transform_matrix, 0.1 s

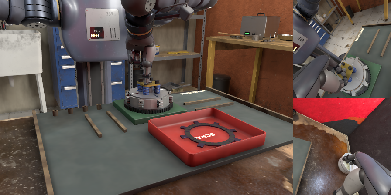R 461 -346 297, 0 0 -100, 92 -39 0, 96, tips 15 -12 123, 21 106 124, 4 106 125, -13 107 122, -28 104 102. L 466 26 108, 0 -2 -100, 89 -46 1, 0, tips 16 -37 124, 16 -56 125, 6 -45 62, -10 -42 56, -22 -41 51. Camera 1060 -233 268, -87 38 -31, 40 92 2
right matrix: 0.386 0.923 0.001 0.461 0.923 -0.386 0.000 -0.346 0.001 0.001 -1.000 0.297; gripper: 0.096; thumb: 0.015 -0.012 0.123; index: 0.021 0.106 0.124; middle: 0.004 0.106 0.125; ring: -0.013 0.107 0.122; little: -0.028 0.104 0.102
left matrix: 0.456 0.890 0.005 0.466 0.890 -0.456 -0.015 0.026 -0.011 0.011 -1.000 0.108; gripper: 0.000; thumb: 0.016 -0.037 0.124; index: 0.016 -0.056 0.125; middle: 0.006 -0.045 0.062; ring: -0.010 -0.042 0.056; little: -0.022 -0.041 0.051

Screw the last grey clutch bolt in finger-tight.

right matrix: 0.385 0.923 0.001 0.461 0.923 -0.385 0.000 -0.346 0.001 0.001 -1.000 0.297
left matrix: 0.486 0.874 0.006 0.466 0.874 -0.486 0.001 0.027 0.004 0.005 -1.000 0.109; thumb: 0.015 -0.040 0.123; index: 0.017 -0.054 0.124; little: -0.021 -0.041 0.051
